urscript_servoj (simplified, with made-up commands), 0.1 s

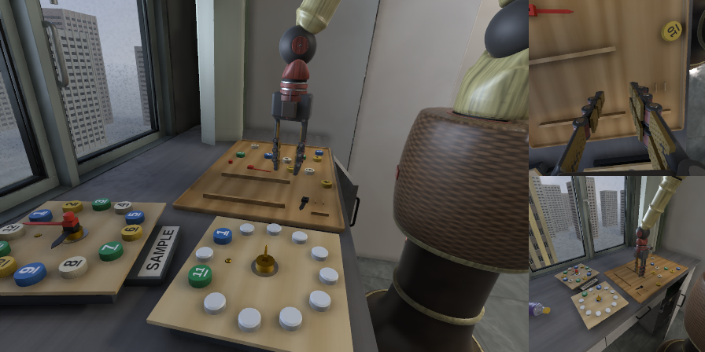R joints -24 17 41 96 1 25 -73, 484 206 96, 0 0 -100, -99 -11 0, 40. Torso joints 263. Base. Camera 300 835 334, 34 -86 -39, -92 -38 5
servoj([-0.4219, 0.2955, 0.7204, 1.6778, 0.0132, 0.4433, -1.2703])
rq_move(177)
set_torso([0.263])
set_base([0.000, 0.000, 0.0000])

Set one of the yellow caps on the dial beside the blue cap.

servoj([-0.3208, 0.2529, 0.7448, 1.7354, -0.0060, 0.4019, -1.5023])
